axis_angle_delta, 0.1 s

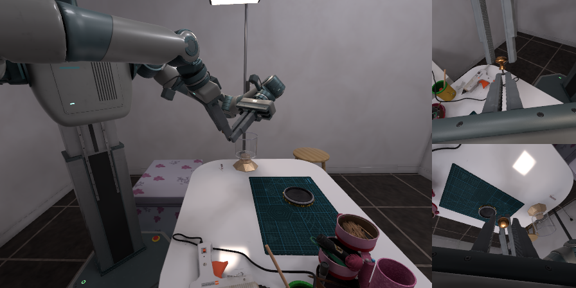R 498 255 1093, 0 53 -85, -95 27 16, 35. L 500 287 1058, 0 -85 -53, -100 0 0, 8. Camera 925 -165 1272, -69 62 -36, 68 74 -3

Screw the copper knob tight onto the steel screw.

right position: 0.1 0.0 0.1; rotation: 0.01 0.53 -0.85 17.4; gripper: 0.0
left position: 0.0 0.0 0.0; gripper: 0.0
